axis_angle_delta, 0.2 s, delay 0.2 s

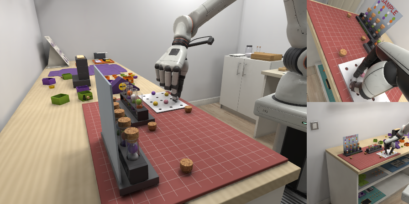R 536 -241 42, 2 1 -100, 89 45 2, 3, tips 21 47 177, 23 80 179, 9 61 97, -14 58 85, -29 57 77. Camera 1007 302 277, -52 -78 -35, -83 56 -2

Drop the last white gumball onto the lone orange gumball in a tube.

position: 4.4 -2.1 5.5; gripper: 0.1; thumb: 0.1 1.1 -0.3; index: 0.2 -1.3 -0.4; middle: 0.0 0.0 -0.6; ring: -0.1 0.1 -0.4; little: -0.1 0.2 -0.5
